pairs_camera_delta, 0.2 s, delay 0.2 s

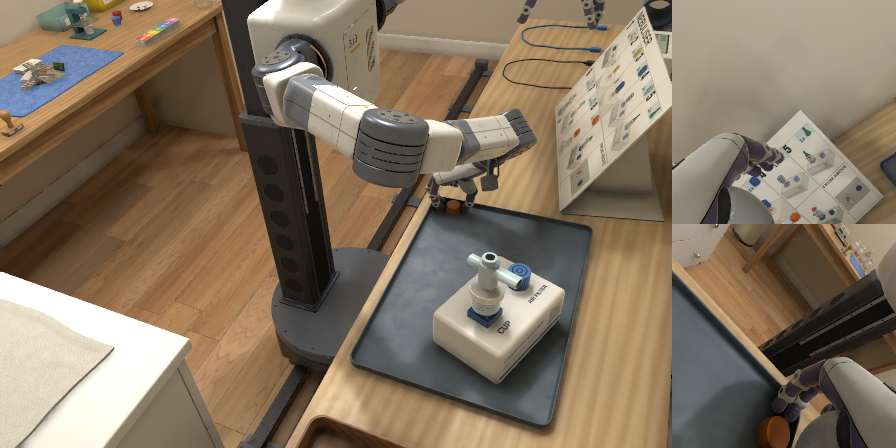R 244 -43 1209, 16 63 76, -93 -17 34, 36, tips 15 20 124, 24 71 125, 6 72 125, -10 40 66, -21 39 59. L 389 -359 1014, 10 76 65, -90 -20 38, 96, tips 15 12 123, 21 -106 124, 4 -106 125, -13 -107 122, -28 -104 102. Camera 796, -10 -76 -65

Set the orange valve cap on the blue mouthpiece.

R: position x=+0 y=+0 z=+0 rotation rx=+0.0 ry=+0.0 rz=-0.1 grip=-13 thumb thumb_x=+0 thumb_y=+6 thumb_z=+0 index index_x=+0 index_y=-8 index_z=+0 middle middle_x=+0 middle_y=-7 middle_z=+0 ring ring_x=+0 ring_y=+0 ring_z=+0 little little_x=+0 little_y=+0 little_z=+0 | L: position x=+0 y=+0 z=+0
